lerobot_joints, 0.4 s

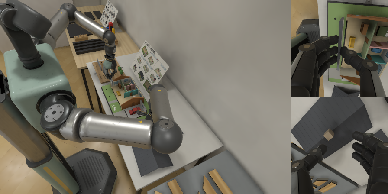R joints 106 50 -118 117 -71 2 113, 462 -261 160, 0 0 -100, 75 66 0, 49, tips 0 -34 145, 23 32 146, 0 33 147, -23 33 147. L joints 110 48 -122 114 -74 8 -35, 454 277 168, -9 4 -100, 99 -13 -9, 0, tips 0 9 145, 23 -9 146, 0 -9 147, -23 -8 147. Torso joints 810. Base. Camera 102 -643 995, 41 54 -73, 83 -55 7
{"right_j1.pos": 106.2, "right_j2.pos": 50.3, "right_j3.pos": -118.0, "right_j4.pos": 116.7, "right_j5.pos": -71.5, "right_j6.pos": 2.4, "right_j7.pos": 112.8, "right_grip.pos": 39, "right_thumb_x.pos": 0.0, "right_thumb_y.pos": -34.0, "right_thumb_z.pos": 144.9, "right_index_x.pos": 23.0, "right_index_y.pos": 32.2, "right_index_z.pos": 146.4, "right_middle_x.pos": 0.0, "right_middle_y.pos": 32.9, "right_middle_z.pos": 146.6, "right_ring_x.pos": -23.0, "right_ring_y.pos": 32.6, "right_ring_z.pos": 146.6, "left_j1.pos": 109.6, "left_j2.pos": 48.0, "left_j3.pos": -121.5, "left_j4.pos": 114.2, "left_j5.pos": -73.8, "left_j6.pos": 8.2, "left_j7.pos": -34.7, "left_grip.pos": 0, "left_thumb_x.pos": 0.0, "left_thumb_y.pos": 8.5, "left_thumb_z.pos": 144.7, "left_index_x.pos": 23.0, "left_index_y.pos": -8.9, "left_index_z.pos": 146.3, "left_middle_x.pos": 0.0, "left_middle_y.pos": -8.5, "left_middle_z.pos": 146.5, "left_ring_x.pos": -23.0, "left_ring_y.pos": -8.1, "left_ring_z.pos": 146.5, "t1.pos": 810.2, "forward.pos": 0.0, "left.pos": 0.0, "turn_left.pos": 0.0}

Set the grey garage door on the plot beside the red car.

{"right_j1.pos": 106.3, "right_j2.pos": 50.4, "right_j3.pos": -117.9, "right_j4.pos": 116.8, "right_j5.pos": -71.5, "right_j6.pos": 2.4, "right_j7.pos": 112.8, "right_grip.pos": 39, "right_thumb_x.pos": 0.0, "right_thumb_y.pos": -33.6, "right_thumb_z.pos": 144.8, "right_index_x.pos": 23.0, "right_index_y.pos": 32.1, "right_index_z.pos": 146.2, "right_middle_x.pos": 0.0, "right_middle_y.pos": 33.3, "right_middle_z.pos": 146.6, "right_ring_x.pos": -23.0, "right_ring_y.pos": 32.7, "right_ring_z.pos": 146.5, "left_j1.pos": 109.2, "left_j2.pos": 31.0, "left_j3.pos": -118.3, "left_j4.pos": 114.5, "left_j5.pos": -70.3, "left_j6.pos": 11.8, "left_j7.pos": -17.4, "left_grip.pos": 0, "left_thumb_x.pos": 0.0, "left_thumb_y.pos": -11.7, "left_thumb_z.pos": 133.8, "left_index_x.pos": 23.0, "left_index_y.pos": 0.8, "left_index_z.pos": 142.0, "left_middle_x.pos": 0.0, "left_middle_y.pos": 2.2, "left_middle_z.pos": 142.2, "left_ring_x.pos": -23.0, "left_ring_y.pos": 2.2, "left_ring_z.pos": 142.2, "t1.pos": 809.7, "forward.pos": -0.1, "left.pos": -0.1, "turn_left.pos": 0.0}
